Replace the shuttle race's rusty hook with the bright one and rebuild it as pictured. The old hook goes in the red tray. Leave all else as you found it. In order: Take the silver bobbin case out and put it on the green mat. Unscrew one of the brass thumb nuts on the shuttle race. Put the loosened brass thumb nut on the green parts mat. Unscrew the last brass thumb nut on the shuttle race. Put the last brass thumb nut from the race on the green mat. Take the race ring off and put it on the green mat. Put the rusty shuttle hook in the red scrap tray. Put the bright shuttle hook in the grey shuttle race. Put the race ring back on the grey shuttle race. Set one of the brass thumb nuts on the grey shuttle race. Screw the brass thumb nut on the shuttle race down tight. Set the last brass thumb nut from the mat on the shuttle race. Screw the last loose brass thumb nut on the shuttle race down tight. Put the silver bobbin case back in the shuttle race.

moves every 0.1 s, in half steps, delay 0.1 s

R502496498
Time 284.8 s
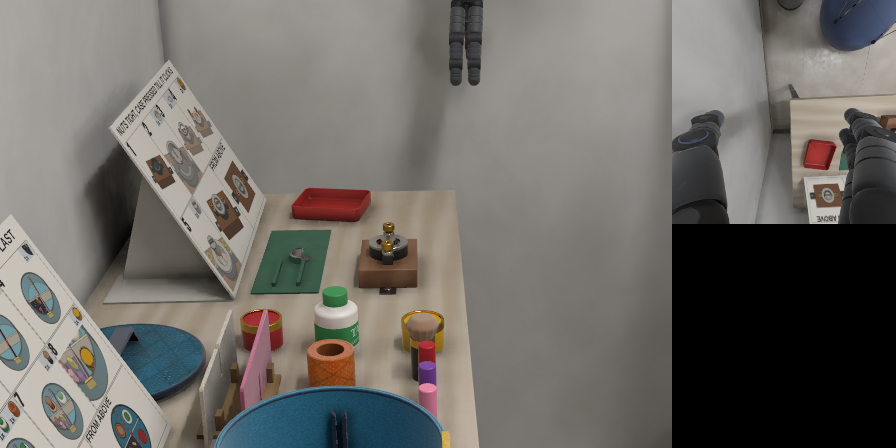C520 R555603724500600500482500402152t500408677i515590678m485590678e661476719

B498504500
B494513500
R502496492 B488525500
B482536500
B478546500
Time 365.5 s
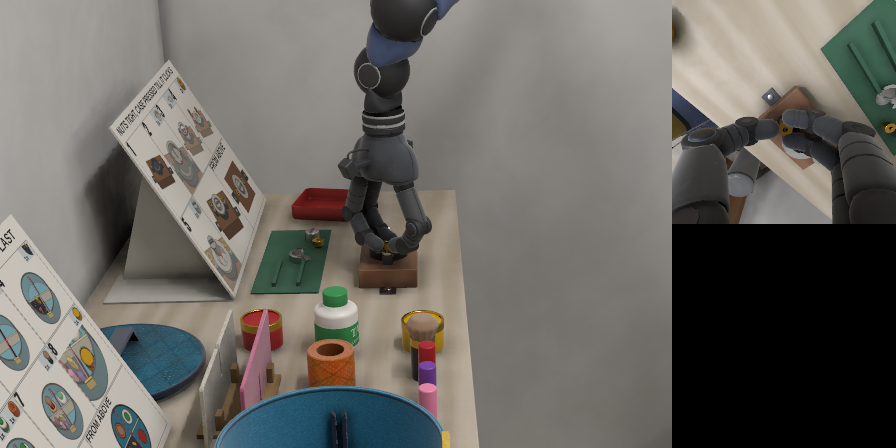C520 R514647620500600500435500576003t500483659i515507660m485510660e597505668

R500498498500558500500t500495500i500509500m500509500
R500498498500588500500i500511501m500509500
R500498498500598500500t500499500i500511501
R498496498500600500500t500502500i500505501m500502500
R498498498500600500500i500501500m500499500
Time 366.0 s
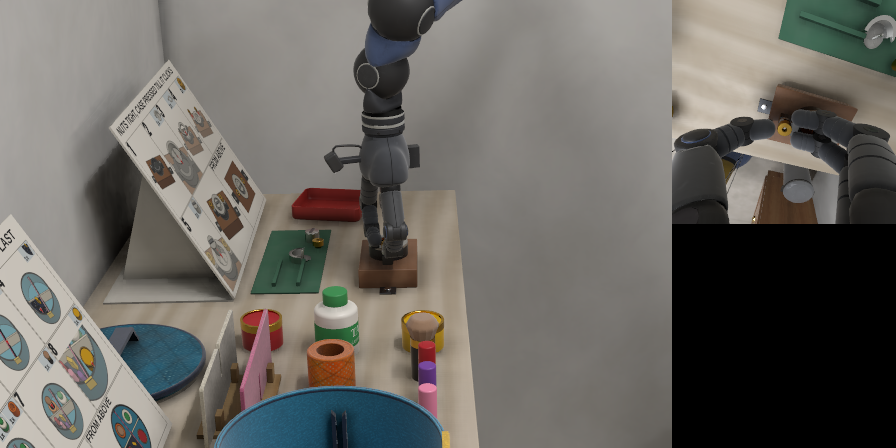C520 R514647620500600499495501600018t500478658i515519660m485520660e597513675

R500498498502600500500i500498500e495524513
R500498498502598498500
R501496496500598500500e498522512
R500496498500600500500
R502498500500600500500
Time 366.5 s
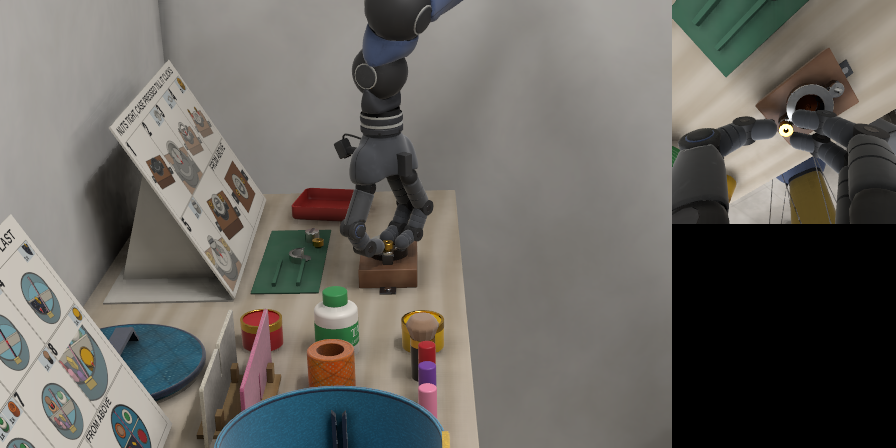C520 R513647620500600500577501564015t500480658i515518660m485518660e597519679

R500498500500598500500e496524511
R500498500502598500500
R500496498502600500500e494520507
R502498498500600500500
R502496498500598500500e498522510
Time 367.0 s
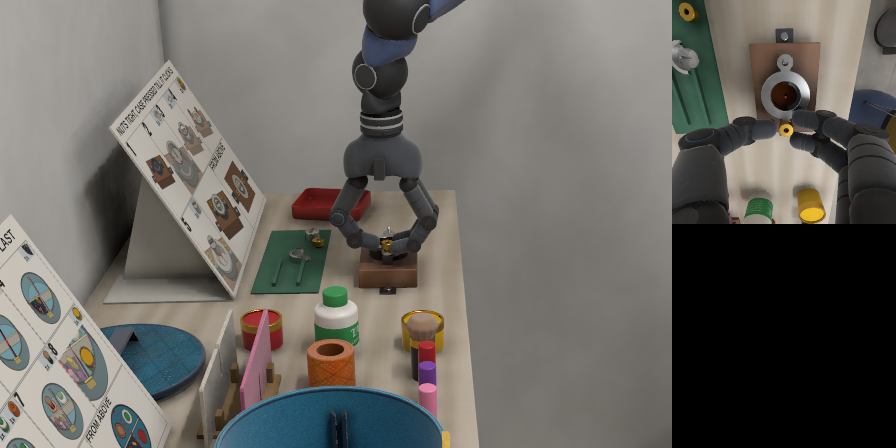C520 R513647621499600500597501476015t500480658i515518660m485518660e596525682

R504498501500598500500
R502498498500596500500e496520507
R502498500500594498500
R502496498502594500500
R502496498502596500500e498518508
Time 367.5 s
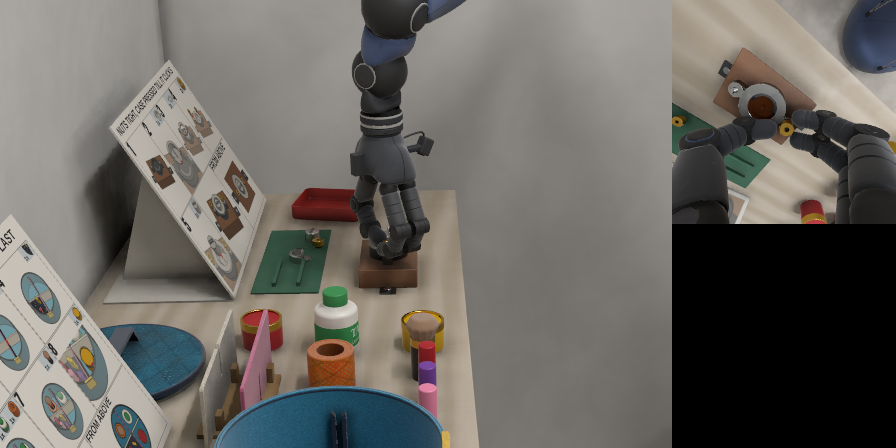C520 R513647621500600500541500409015t500480658i515518660m485518660e596530684

R504498499500596500500
R503496496500594500500e498518508
R503498496500594500500
R503496496500594500500e499514506
R504498499500596500500
